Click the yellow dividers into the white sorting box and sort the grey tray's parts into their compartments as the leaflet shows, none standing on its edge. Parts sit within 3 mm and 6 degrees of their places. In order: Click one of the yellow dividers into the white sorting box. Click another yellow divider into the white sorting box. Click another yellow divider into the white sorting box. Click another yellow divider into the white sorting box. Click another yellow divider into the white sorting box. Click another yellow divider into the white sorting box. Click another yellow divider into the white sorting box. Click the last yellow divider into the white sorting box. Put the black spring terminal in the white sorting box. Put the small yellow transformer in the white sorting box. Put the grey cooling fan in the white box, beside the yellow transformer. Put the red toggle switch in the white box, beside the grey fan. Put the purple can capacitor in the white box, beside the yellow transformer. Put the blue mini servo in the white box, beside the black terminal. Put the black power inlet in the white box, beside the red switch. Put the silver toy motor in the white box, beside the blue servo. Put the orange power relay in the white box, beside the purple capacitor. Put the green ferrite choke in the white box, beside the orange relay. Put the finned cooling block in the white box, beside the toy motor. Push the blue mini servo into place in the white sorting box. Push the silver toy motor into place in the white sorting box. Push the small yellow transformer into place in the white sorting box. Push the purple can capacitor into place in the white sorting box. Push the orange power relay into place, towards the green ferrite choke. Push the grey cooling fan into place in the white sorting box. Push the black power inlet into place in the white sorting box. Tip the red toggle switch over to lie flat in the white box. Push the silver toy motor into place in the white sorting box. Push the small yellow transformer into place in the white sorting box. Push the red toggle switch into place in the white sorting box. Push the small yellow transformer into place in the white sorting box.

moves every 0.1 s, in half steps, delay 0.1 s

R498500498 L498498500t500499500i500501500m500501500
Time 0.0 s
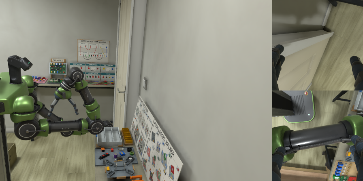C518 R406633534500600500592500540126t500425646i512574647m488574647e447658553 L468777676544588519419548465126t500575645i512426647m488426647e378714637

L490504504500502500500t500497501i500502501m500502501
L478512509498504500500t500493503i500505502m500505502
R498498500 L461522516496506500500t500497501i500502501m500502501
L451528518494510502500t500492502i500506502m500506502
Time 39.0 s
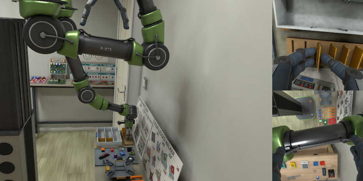C518 R472505443500600500599500517126t500425646i512574647m488574647e515531452 L502701599500600500483500599010t500514646i512487646m488487646e433607551

L499498499500498500500i500505500
Lt500494500m500505500
Lt500494500i500505500m500505500
Li500505500m500505500
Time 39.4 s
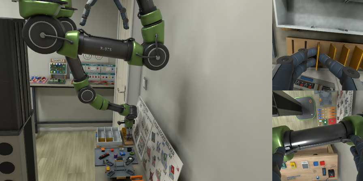C518 R472505443500600500599500517126t500425646i512574647m488574647e515531452 L502701599500600500482500598000t500509646i512491647m488491647e433607551

Lt500499500i500501500m500501500
Lt500490495i500507497m500507497
Lt500481489i500513493m500514493
Lt500475485i500519490m500519490
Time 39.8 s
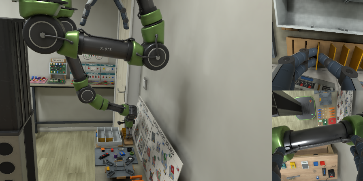C518 R472505443500600500599500517126t500425646i512574647m488574647e515531452 L502701599500600500482500598000t500507645i512493647m488492647e433607551

Lt500477486
L499494499t500477486i500519490m500519490
L499476499
L494458497
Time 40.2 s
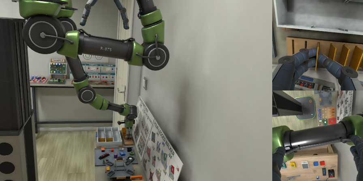C518 R472505443500600500599500517126t500425646i512574647m488574647e515531452 L502700598500600500483500598000t500506645i512493646m488493646e433607550

L476444493499500496500
L450444485496502490500
L421460475491502486500
L402482471490502482500
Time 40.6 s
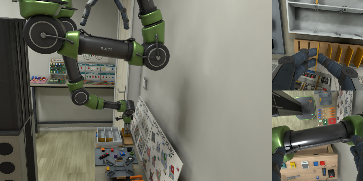C518 R472505443500600500599500517126t500425646i512574647m488574647e515531452 L495691596505600497483503599000t500506645i512493646m488493646e419610545

L409496472491502483500
L431502479493502487500
L462500488
hold
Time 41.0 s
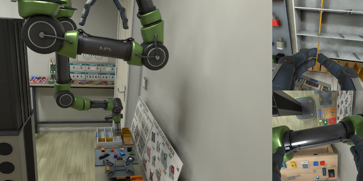C518 R471505443500600500599500517126t500425646i512574647m488574647e515531452 L482691592513599493485509598000t500506645i512493646m488493646e404611538

L496500499
hold
hold
hold
